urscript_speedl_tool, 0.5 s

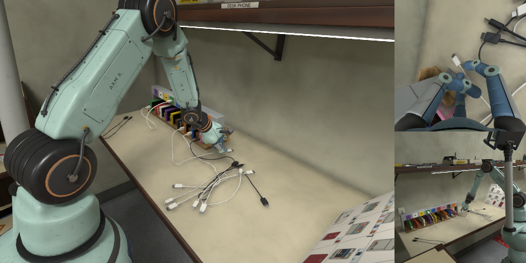R 116 490 803, 54 78 32, -67 63 -39, 26, tips 0 29 103, 15 8 146, -15 9 146. Base. Camera 536, 0 46 89, 100 -1 0

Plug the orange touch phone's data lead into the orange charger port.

speedl(in_tool([-0.031, -0.001, 0.052, -0.02, 0.02, 0.02]), a=5)
rq_move(208)
set_thumb([0.000, 0.000, 0.000])
set_index([0.000, 0.000, 0.000])
set_middle([0.000, 0.000, 0.000])
set_base([0.000, 0.000, 0.000])
